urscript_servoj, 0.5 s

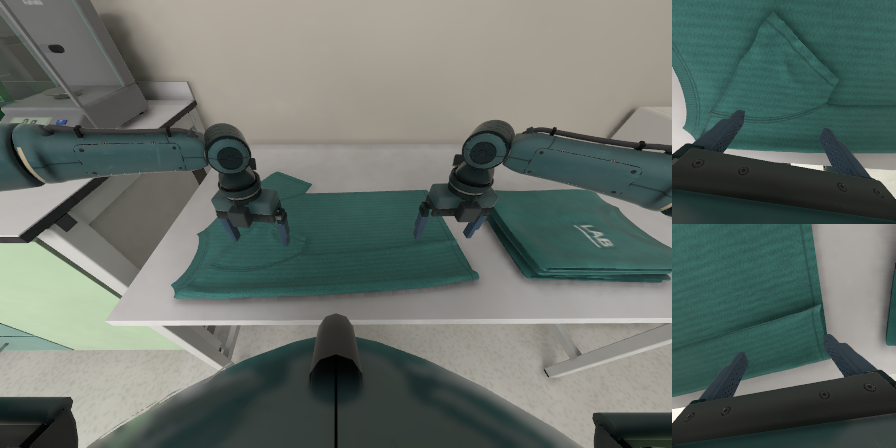R joints 91 53 -94 106 89 -87 51, 451 -241 89, 1 0 -100, 3 -100 0, 105. L joints 101 42 -106 108 95 -79 56, 437 167 89, 0 -1 -100, -13 -99 1, 105. Torso joints 257. Base. Head 0 46. Camera 110 0 467, 70 0 -72, 0 -100 0
servoj([1.5871, 0.9319, -1.6392, 1.8482, 1.5562, -1.5135, 0.8877]) # right
rq_move(12) # right
servoj([1.7596, 0.7400, -1.8568, 1.8805, 1.6600, -1.3734, 0.9851]) # left
rq_move(11) # left
set_torso([0.257])
set_base([0.000, 0.000, 0.0000])
set_head([0.0000, 0.7989])

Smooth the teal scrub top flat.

servoj([1.5512, 0.9546, -1.6931, 1.9510, 1.5066, -1.4413, 0.9527]) # right
servoj([1.7487, 0.7970, -1.9338, 2.0646, 1.5707, -1.3000, 1.1949]) # left
set_torso([0.255])
